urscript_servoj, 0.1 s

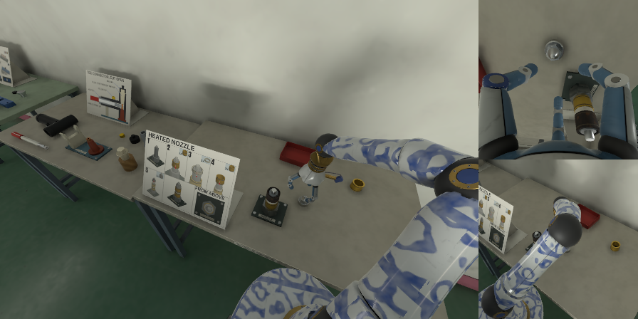R joints 44 45 60 106 -45 53 -110, 525 5 107, 6 6 -100, -81 58 -1, 74, tips 0 -45 146, 38 22 147, -39 23 147. Torso joints 575. Base. Camera 19 167 751, 69 14 -71, 20 -98 0
servoj([0.7766, 0.7866, 1.0412, 1.8465, -0.7892, 0.9234, -1.9182])
rq_move(123)
set_thumb([0.000, -0.045, 0.146])
set_index([0.038, 0.022, 0.147])
set_middle([-0.039, 0.023, 0.147])
set_torso([0.575])
set_base([0.000, 0.000, 0.0000])

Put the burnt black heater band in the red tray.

servoj([0.8062, 0.7175, 1.0674, 1.8987, -0.7181, 0.8659, -1.7829])
set_thumb([0.000, -0.044, 0.147])
set_index([0.039, 0.022, 0.147])
set_middle([-0.039, 0.022, 0.147])
set_base([0.000, 0.000, -0.0001])
